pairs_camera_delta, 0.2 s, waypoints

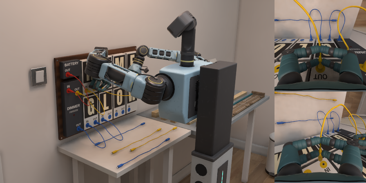R -46 -31 1871, -35 93 -13, -55 -31 -78, 0, tips 19 -5 107, 19 6 107, -19 10 106, -19 -10 106. L -202 8 1764, -5 95 30, -64 20 -74, 0, tips 19 4 106, 19 -6 107, -19 -10 106, -19 10 106. Base. Camera 741, 1 -96 -27

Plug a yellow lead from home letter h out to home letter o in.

R: position x=-1 y=+1 z=+1 rotation rx=-0.2 ry=+0.2 rz=-0.1 grip=+1 thumb thumb_x=+0 thumb_y=+13 thumb_z=-13 index index_x=+0 index_y=-20 index_z=-21 middle middle_x=+0 middle_y=-19 middle_z=-19 ring ring_x=+0 ring_y=+19 ring_z=-18 | L: position x=-11 y=-2 z=+7 rotation rx=+0.4 ry=-0.1 rz=+0.2 thumb thumb_x=+0 thumb_y=-12 thumb_z=-11 index index_x=+0 index_y=+19 index_z=-19 middle middle_x=+0 middle_y=+18 middle_z=-18 ring ring_x=+0 ring_y=-20 ring_z=-18 | base forward=+0 left=+0 turn_left=+0.0
